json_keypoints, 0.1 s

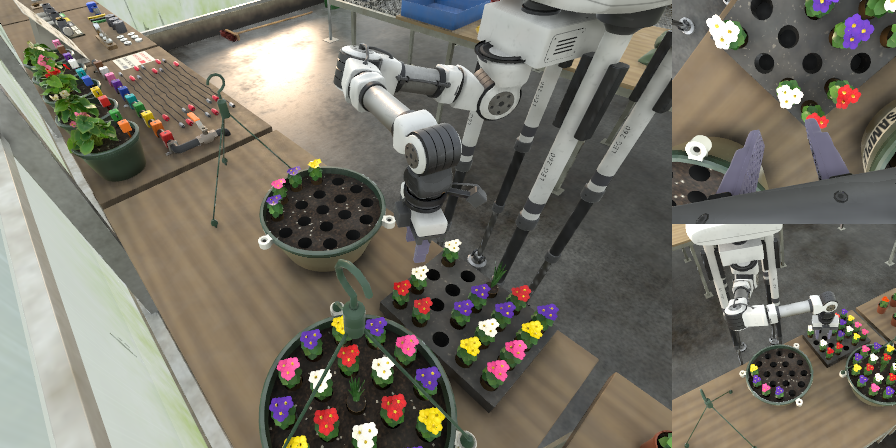R 624 283 1022, -1 -1 -100, 26 97 -1, 42. Base. Camera 910 635 1557, -23 -64 -73, -92 39 -5
{"arm": {"points": [625.0, 283.9, 1142.4, 615.9, 253.2, 1022.6, 632.0, 313.4, 1022.1]}, "base": [0.0, 0.0, 0.000]}

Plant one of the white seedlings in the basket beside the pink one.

{"arm": {"points": [613.0, 298.4, 1107.2, 603.7, 268.2, 987.3, 619.8, 328.4, 987.1]}, "base": [-0.1, 0.0, 0.000]}
